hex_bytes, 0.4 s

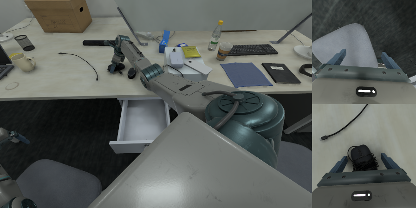R -295 550 783, -49 87 10, 9 -7 99, 105. L -653 594 204, 0 100 0, 68 0 73, 110. Camera 1324, 0 78 63, 100 0 0

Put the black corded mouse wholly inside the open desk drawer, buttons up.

7FF8088018028038016BA800801800800800800000
